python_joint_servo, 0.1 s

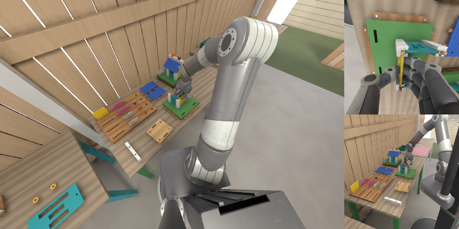R joints 29 29 27 113 -36 38 -28, 596 -64 120, 17 -3 -98, 83 55 12, 0, tips 0 -14 175, 30 9 178, 0 9 178, -30 10 177. Torso joints 798. Base. Camera 8 143 813, 53 -11 -84, -20 -98 0
arm.servo_j([0.500, 0.514, 0.464, 1.978, -0.623, 0.655, -0.487])
arm.gripper.move(0.000)
arm.move_thumb(0.000, -0.014, 0.175)
arm.move_index(0.030, 0.009, 0.178)
arm.move_middle(0.000, 0.009, 0.178)
arm.move_ring(-0.030, 0.010, 0.177)
torso.move(0.798)
base.move(0.000, 0.000, 0.000)

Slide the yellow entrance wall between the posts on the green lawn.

arm.servo_j([0.495, 0.520, 0.458, 1.979, -0.626, 0.646, -0.478])
arm.move_thumb(0.000, 0.013, 0.161)
arm.move_index(0.030, -0.006, 0.171)
arm.move_middle(0.000, -0.004, 0.171)
arm.move_ring(-0.030, -0.004, 0.171)
